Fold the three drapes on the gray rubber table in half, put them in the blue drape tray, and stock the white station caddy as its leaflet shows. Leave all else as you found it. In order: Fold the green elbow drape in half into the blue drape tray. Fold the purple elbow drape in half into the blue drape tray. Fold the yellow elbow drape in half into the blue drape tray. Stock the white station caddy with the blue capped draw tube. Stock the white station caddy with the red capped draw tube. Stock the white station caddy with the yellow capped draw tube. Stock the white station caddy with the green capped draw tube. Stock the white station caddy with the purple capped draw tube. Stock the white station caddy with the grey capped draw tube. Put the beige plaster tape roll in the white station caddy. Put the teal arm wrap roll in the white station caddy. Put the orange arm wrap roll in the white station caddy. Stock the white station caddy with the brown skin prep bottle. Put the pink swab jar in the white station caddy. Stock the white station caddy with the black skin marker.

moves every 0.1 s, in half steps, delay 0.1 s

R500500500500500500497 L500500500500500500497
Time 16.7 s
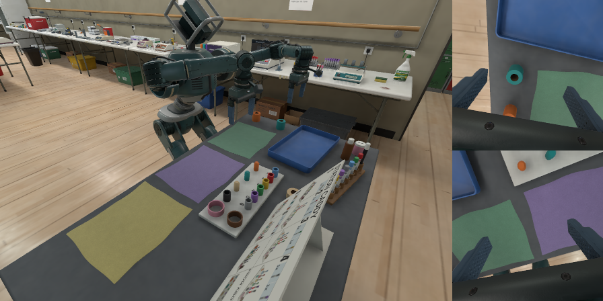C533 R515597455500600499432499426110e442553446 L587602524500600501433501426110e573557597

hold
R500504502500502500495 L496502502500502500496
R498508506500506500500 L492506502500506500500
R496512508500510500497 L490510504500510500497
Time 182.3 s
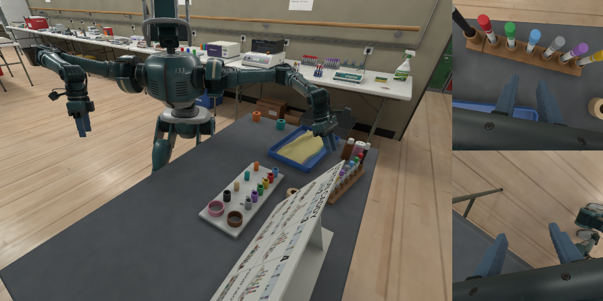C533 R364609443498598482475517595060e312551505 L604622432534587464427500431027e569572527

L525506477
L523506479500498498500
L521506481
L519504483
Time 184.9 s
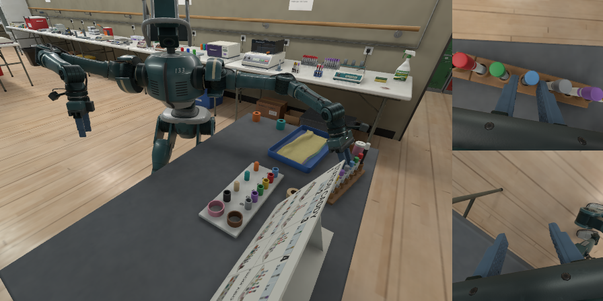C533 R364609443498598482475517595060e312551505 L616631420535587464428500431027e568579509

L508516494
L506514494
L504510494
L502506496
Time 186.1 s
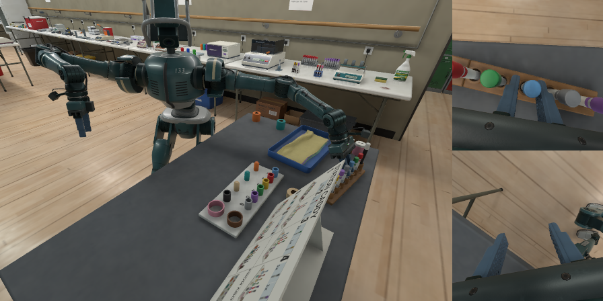C533 R364609443498598482475517595060e312551505 L617636418535587464428500431024e567580506

hold
L500500500500500500497
hold
L500500500500500500497
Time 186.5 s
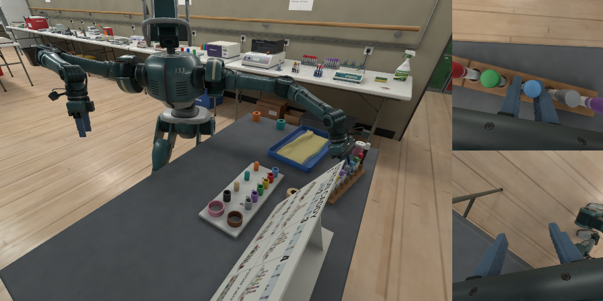C533 R364609443498598482475517595060e312551505 L617636418535587464428500431018e567580506

hold
L500500500500500500497
hold
L500500500500500500497
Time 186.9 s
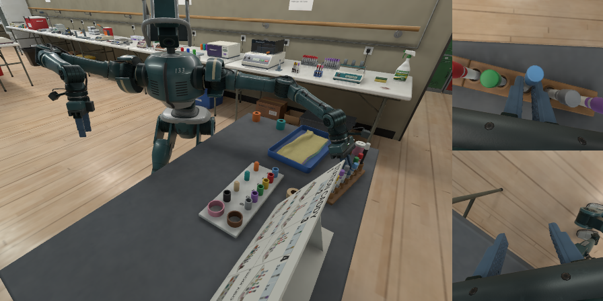C533 R364609443498598482475517595060e312551505 L617636418535587464428500431012e567580506

hold
L500500500500500500497
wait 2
L500496500
L500492500
L500486500
L500480500
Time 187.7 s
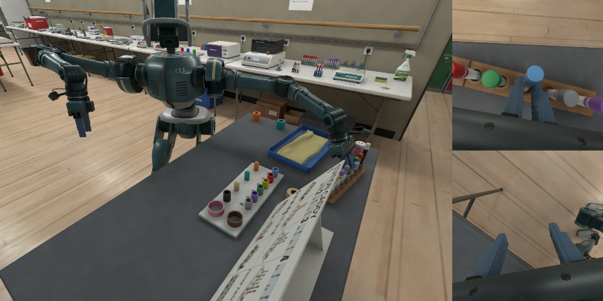C533 R364609443498598482475517595060e312551505 L617635418535587464428500431012e567580506

L500476500
L500476500
L500476500
L500476500
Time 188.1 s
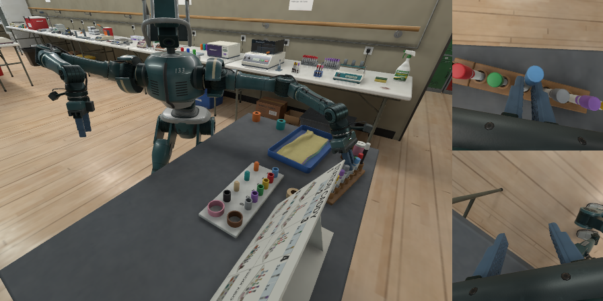C533 R364609443498598482475517595060e312551505 L618630418535587464428500431012e567580506

L500480500
L500484500
L496488500
L492490502
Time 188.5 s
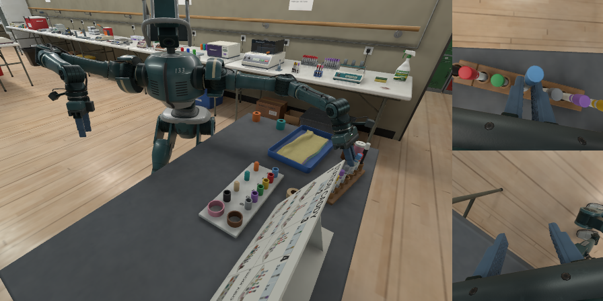C533 R364609443498598482475517595060e312551505 L617626418535587464428500431012e567579507

L486490504
L478490503
L470492503
L466494505
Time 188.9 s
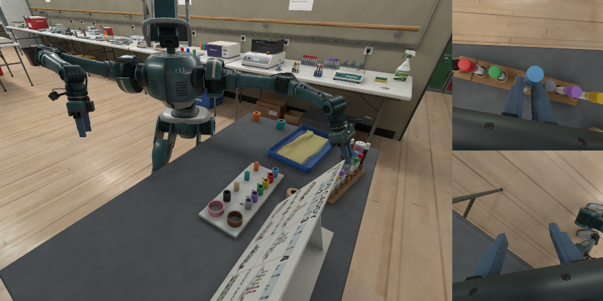C533 R364609443498598482475517595060e312551505 L613623418535587464428500431012e568578509

L462492507
L456494507
L452494507
L448494506500498502500
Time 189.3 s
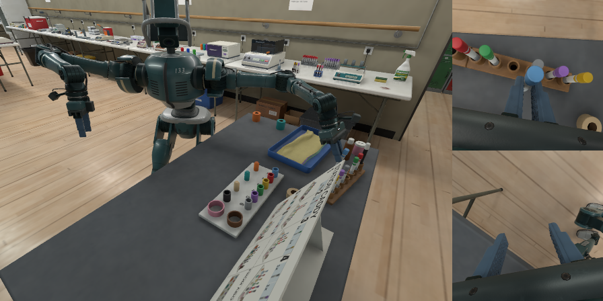C533 R364609443498598482475517595060e312551505 L604622420535586464428500431012e569576513

L446494508
L444494508
L444494508
L444496508
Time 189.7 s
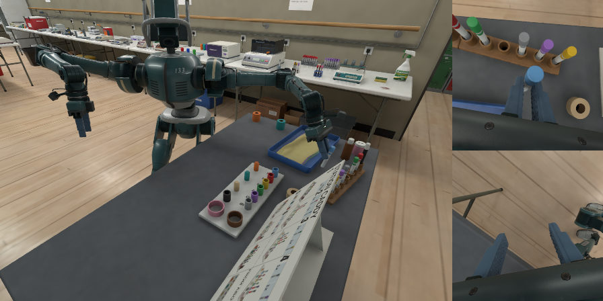C533 R364609443498598482475517595060e312551505 L592620422535587464429500430012e569575517

L444496508500498500500
L446496508
L448496506
L450498507
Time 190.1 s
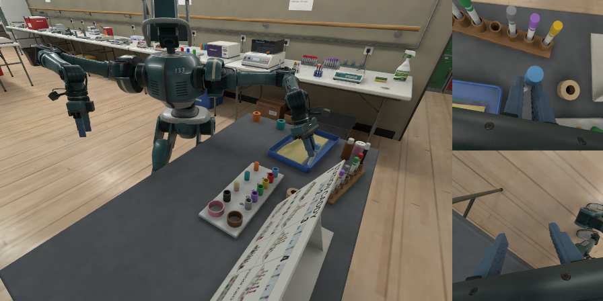C533 R364609443498598482475517595060e312551505 L581619424536586464430500429012e569574519

L452500507
L456498505502498500500
L462498503
L466500503
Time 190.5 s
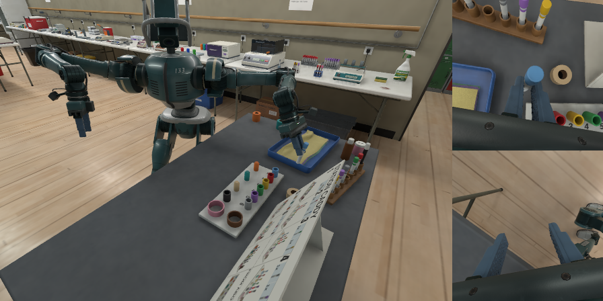C533 R364609443498598482475517595060e312551505 L571619425536586465430500429012e569574518

L470502503
L472502503500498502500
L472504501
L472506501
